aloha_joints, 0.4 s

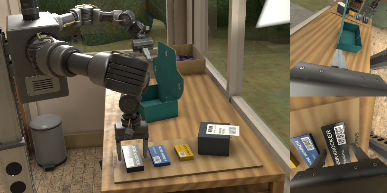R joints 99 67 -126 140 -69 -16 77, 298 -388 32, -3 1 -100, -99 16 3, 79. L joints 91 49 -98 80 -45 46 48, 596 244 183, 1 -82 -57, -100 -1 0, 0. Torso joints 788. Base. Camera 5 -1458 697, 29 88 -37, 94 -33 -6
[1.583, 0.864, -1.707, 1.402, -0.790, 0.799, 0.837, 0.00, 1.733, 1.173, -2.190, 2.435, -1.204, -0.273, 1.351, 0.72, 0.788, 0.000, 0.000, 0.000]

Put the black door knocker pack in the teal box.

[1.582, 0.864, -1.708, 1.401, -0.789, 0.799, 0.837, 0.00, 1.710, 1.168, -2.193, 2.433, -1.194, -0.308, 1.350, 0.49, 0.788, 0.000, 0.000, 0.000]
